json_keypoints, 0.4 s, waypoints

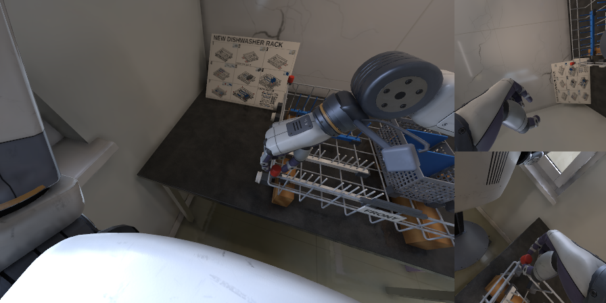R 340 -34 206, 3 -2 -100, -22 98 -3, 12, tips 15 28 124, 15 67 126, 7 44 64, -10 40 57, -22 41 52. L 457 -21 563, 49 71 -51, -84 54 -6, 20, tips 15 -22 124, 15 -71 126, 7 -44 74, -10 -40 66, -21 -39 60. Base. Camera 122 21 513, 59 17 -79, 28 -96 0
{"right": {"points": [336.6, -30.9, 325.8, 343.8, -49.4, 206.4, 337.0, -18.4, 205.4], "thumb": [15.2, 28.5, 124.4], "index": [15.3, 66.5, 125.6], "middle": [6.6, 43.9, 63.9], "ring": [-9.8, 40.5, 56.9], "little": [-22.1, 40.7, 52.1]}, "left": {"points": [398.3, -105.4, 624.5, 440.4, -9.9, 561.9, 473.9, -31.6, 564.2], "thumb": [15.1, -22.5, 124.3], "index": [15.1, -71.2, 125.6], "middle": [6.6, -43.7, 74.4], "ring": [-9.6, -40.4, 65.9], "little": [-21.4, -38.8, 59.5]}, "base": [0.0, 0.0, 0.000]}

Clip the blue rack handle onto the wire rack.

{"right": {"points": [336.6, -30.8, 325.0, 344.6, -53.3, 205.8, 336.0, -14.6, 204.5], "thumb": [15.2, 21.7, 124.4], "index": [15.3, 71.5, 125.6], "middle": [6.6, 43.2, 73.8], "ring": [-9.8, 40.2, 62.4], "little": [-21.2, 38.7, 57.7]}, "left": {"points": [398.5, -105.3, 624.4, 440.9, -10.0, 561.8, 473.8, -31.3, 564.1], "thumb": [15.0, -22.6, 124.3], "index": [15.2, -71.1, 125.7], "middle": [6.6, -43.1, 74.0], "ring": [-9.6, -40.4, 66.1], "little": [-20.9, -38.9, 58.9]}, "base": [-0.1, -0.2, 0.000]}
